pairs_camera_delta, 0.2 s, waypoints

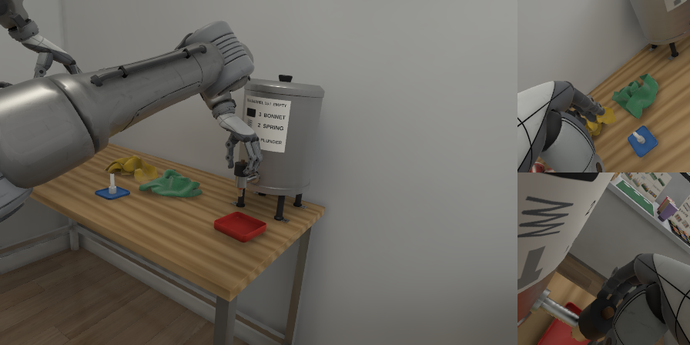R -48 -18 881, -10 95 29, 84 24 -49, 52, tips 13 16 134, 25 85 135, 6 85 135, -11 85 132. L -544 -219 852, -10 95 29, -58 17 -79, 104, tips 9 10 133, 25 -112 135, 6 -113 135, -11 -113 131. Camera 1226, 10 -95 -29

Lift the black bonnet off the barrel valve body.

R: rotation rx=+0.0 ry=-0.1 rz=-0.1 grip=-21 thumb thumb_x=+2 thumb_y=+10 thumb_z=+0 index index_x=-1 index_y=-9 index_z=+0 middle middle_x=+0 middle_y=-8 middle_z=+0 ring ring_x=+0 ring_y=-9 ring_z=+0 | L: position x=+0 y=+0 z=+1 rotation rx=+0.1 ry=+0.0 rz=+0.0
